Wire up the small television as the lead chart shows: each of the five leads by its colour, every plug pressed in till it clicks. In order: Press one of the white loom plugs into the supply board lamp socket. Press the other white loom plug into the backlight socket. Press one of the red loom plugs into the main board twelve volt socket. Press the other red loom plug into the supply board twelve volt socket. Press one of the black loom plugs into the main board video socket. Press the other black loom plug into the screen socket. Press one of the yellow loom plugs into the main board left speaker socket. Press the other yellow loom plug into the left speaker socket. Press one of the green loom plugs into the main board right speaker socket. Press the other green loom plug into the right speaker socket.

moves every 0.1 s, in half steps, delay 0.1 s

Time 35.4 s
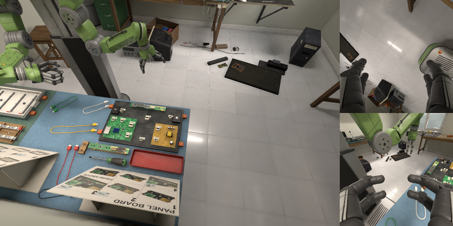C557 R358648415575539553558500418044t518470630i518530631m482530631r482470631e294630457 L474670458519596518411525462126t518574647i518426647m482426647r482574647e394641466

hold
hold
B500503498
B502512493
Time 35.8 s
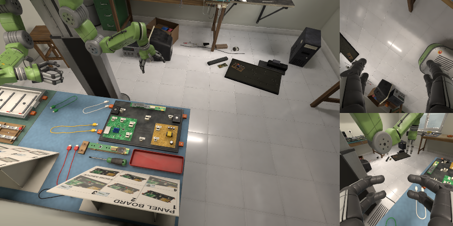C557 R358648416575539553558500418044t518470630i518530631m482530631r482470631e294630457 L473670458519596518411525462126t518574647i518426647m482426647r482574647e394641466

L502500501 B504524485
B507537478
B509546472
B510552469
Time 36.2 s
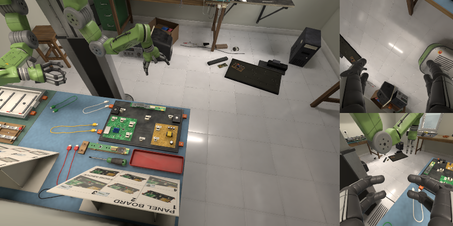C557 R365648414578539549553500415044t518470630i518530631m482530631r482470631e302630458 L483669450521596517409526466126t518574647i518426647m482426647r482574647e402641462

B510555467
B510554467
B509549470
B508541475
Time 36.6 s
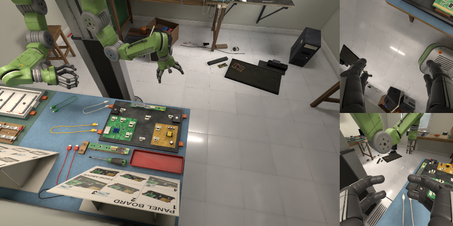C557 R383648408582539542545500411044t518470630i518530631m482530631r482470631e322630458 L503670433521596515406525475126t518574647i518426647m482426647r482574647e422641453

B506530481
R493498502 B503519488
hold
hold
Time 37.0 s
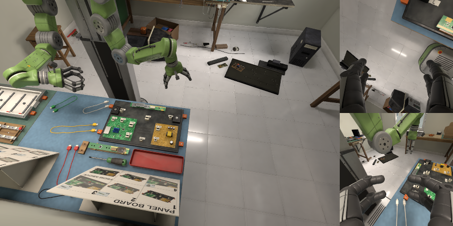C557 R391648403584539538541501409044t518470630i518530631m482530631r482470631e335629457 L512670423522596514405525480126t518574647i518426647m482426647r482574647e434641446

hold
hold
hold
hold
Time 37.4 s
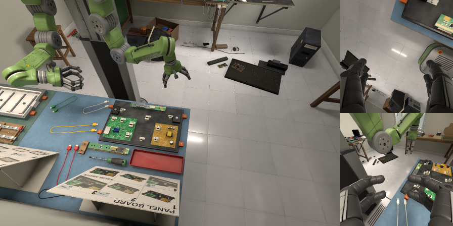C557 R389648404584539538541500409044t518470630i518530631m482530631r482470631e335630457 L511670424523596514405525480126t518574647i518426647m482426647r482574647e434641446

hold
hold
hold
R495508503
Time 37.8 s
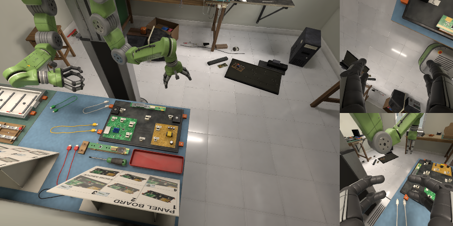C557 R390648404584539538541500409044t518470630i518530631m482530631r482470631e335630457 L512670424522596514405525480126t518574647i518426647m482426647r482574647e434641446

R498520501
R498538501
R498556501
R498576501
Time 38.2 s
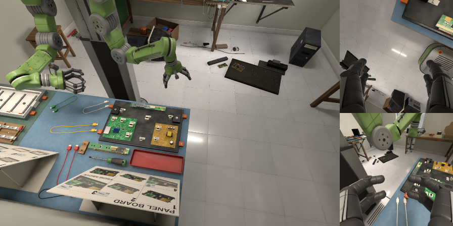C557 R390654404584539538541500409044t518470630i518530631m482530631r482470631e335631457 L511670424522596514405525480126t518574647i518426647m482426647r482574647e434641446

R496590501
R496596501
R496594501498502499500
R496582501
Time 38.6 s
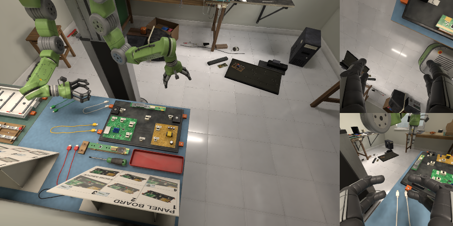C557 R389670404584538538541500409044t518470630i518530631m482530631r482470631e335636456 L511670424522596514405525480126t518574647i518426647m482426647r482574647e434641446

R496566501
R496546501
R498528501
R499512502
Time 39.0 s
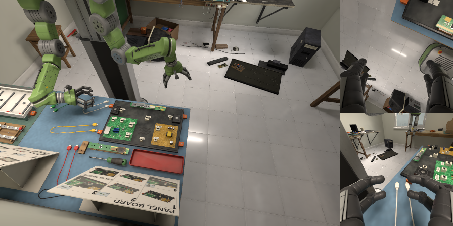C557 R389685404584538538541500409044t518470630i518530631m482530631r482470631e335639454 L511670424522596514405525480126t518574647i518426647m482426647r482574647e434641446

hold
hold
hold
Rm500492504r500508504
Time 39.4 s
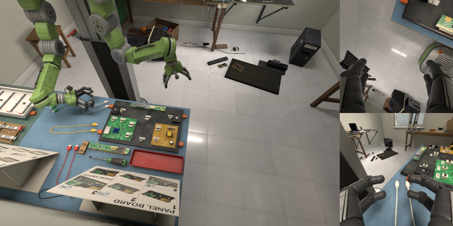C557 R389686404584539537541500409044t518470630i518530631m482530631r482470631e335639454 L511670424522596514405525480126t518574647i518426647m482426647r482574647e434641446

hold
Rm500492504r500508504
Rm500492503r500508503
Rm500492503r500508503
